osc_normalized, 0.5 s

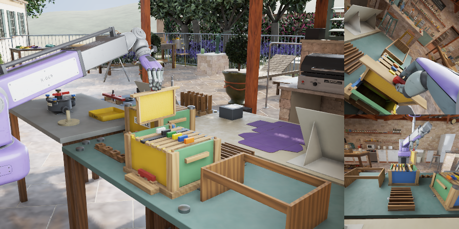R 728 53 1145, 0 0 -100, 0 -100 0, 8, tips 15 40 123, 22 62 123, 3 63 124, -12 65 119, -27 67 108. Base. Camera -146 -1085 1398, 62 74 -25, 76 -65 0

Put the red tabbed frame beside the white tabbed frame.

[-0.001, 0.029, -0.036, 0.000, 0.000, 0.000, 1.00, 0.000, 0.000, 0.000, 0.000, 0.000, 0.000, 0.000, 0.000, 0.000, 0.000, 0.000, 0.000, 0.000, 0.000, 0.000, 0.000, 0.000, 0.000]
